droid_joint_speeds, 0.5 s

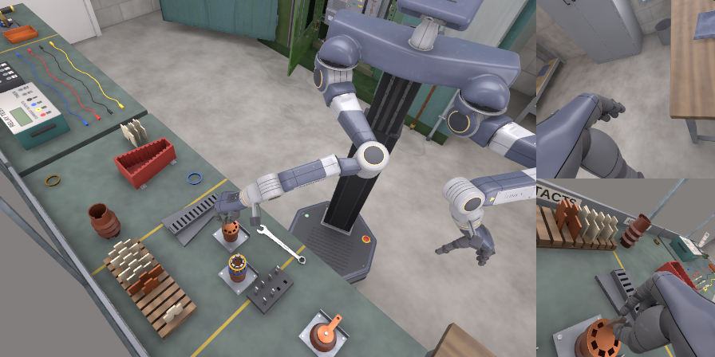R joints -40 70 101 85 -95 -39 36, 525 -374 117, 4 -12 -99, 32 -94 13, 5, tips 15 33 124, 15 61 126, 7 45 69, -10 41 61, -21 40 56. L joints 53 94 -93 109 76 -115 157, 410 309 250, 11 -5 -99, 23 -97 7, 96, tips 15 12 123, 21 -106 124, 4 -106 125, -13 -107 122, -28 -104 102. Torso joints 683. Base. Camera 1002 -67 1051, -59 -21 -78, -40 91 6

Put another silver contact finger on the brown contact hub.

[-0.09, 0.17, -0.04, 0.09, -0.03, -0.02, -0.19, 0.95, 0.000, 0.000, 0.000, 0.000, 0.000, 0.000, 0.000, 0.000, 0.002, 0.000, 0.001, 0.008, 0.000, 0.000, 0.006, 0.00, 0.00, 0.00, 0.00, 0.00, 0.00, 0.00, 0.00, 0.000, 0.000, 0.000, 0.000, 0.000, 0.000, 0.000, 0.000, 0.000, 0.000, 0.000, 0.000, 0.000, 0.000, 0.000, 0.000, 0.000, 0.000, 0.000]
